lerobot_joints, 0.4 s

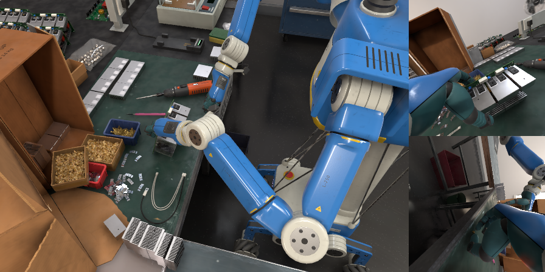R joints 70 52 -93 120 31 -28 4, 476 8 755, 54 8 -84, -15 99 0, 5, tips 18 32 106, 18 61 108, 6 43 75. L joints 7 49 -10 125 41 -60 41, 533 218 827, 19 -34 -92, -98 2 -21, 75, tips 15 -2 124, 21 -92 125, 4 -92 125. Torso joints 510. Base. Camera 262 796 1580, 17 -62 -77, -97 -24 -2
{"right_j1.pos": 69.8, "right_j2.pos": 51.9, "right_j3.pos": -93.4, "right_j4.pos": 120.0, "right_j5.pos": 30.7, "right_j6.pos": -28.4, "right_j7.pos": 4.1, "right_grip.pos": 5, "right_thumb_x.pos": 17.8, "right_thumb_y.pos": 32.3, "right_thumb_z.pos": 106.4, "right_index_x.pos": 18.1, "right_index_y.pos": 61.2, "right_index_z.pos": 107.9, "right_middle_x.pos": 6.1, "right_middle_y.pos": 43.3, "right_middle_z.pos": 74.6, "left_j1.pos": 6.8, "left_j2.pos": 49.1, "left_j3.pos": -9.8, "left_j4.pos": 125.2, "left_j5.pos": 40.9, "left_j6.pos": -60.3, "left_j7.pos": 40.9, "left_grip.pos": 78, "left_thumb_x.pos": 15.3, "left_thumb_y.pos": -1.8, "left_thumb_z.pos": 124.0, "left_index_x.pos": 21.1, "left_index_y.pos": -92.1, "left_index_z.pos": 125.2, "left_middle_x.pos": 4.2, "left_middle_y.pos": -91.8, "left_middle_z.pos": 125.3, "t1.pos": 509.8, "forward.pos": 0.0, "left.pos": 0.0, "turn_left.pos": 0.0}

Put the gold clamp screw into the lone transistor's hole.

{"right_j1.pos": 69.5, "right_j2.pos": 51.8, "right_j3.pos": -93.4, "right_j4.pos": 119.8, "right_j5.pos": 30.3, "right_j6.pos": -28.4, "right_j7.pos": 4.1, "right_grip.pos": 5, "right_thumb_x.pos": 17.8, "right_thumb_y.pos": 32.2, "right_thumb_z.pos": 106.8, "right_index_x.pos": 17.7, "right_index_y.pos": 62.1, "right_index_z.pos": 107.8, "right_middle_x.pos": 6.1, "right_middle_y.pos": 43.3, "right_middle_z.pos": 74.7, "left_j1.pos": 6.8, "left_j2.pos": 49.2, "left_j3.pos": -9.8, "left_j4.pos": 125.2, "left_j5.pos": 40.9, "left_j6.pos": -60.3, "left_j7.pos": 40.9, "left_grip.pos": 78, "left_thumb_x.pos": 15.4, "left_thumb_y.pos": -1.5, "left_thumb_z.pos": 124.0, "left_index_x.pos": 21.0, "left_index_y.pos": -92.2, "left_index_z.pos": 125.2, "left_middle_x.pos": 4.2, "left_middle_y.pos": -92.1, "left_middle_z.pos": 125.3, "t1.pos": 509.8, "forward.pos": 0.1, "left.pos": 0.2, "turn_left.pos": 0.0}
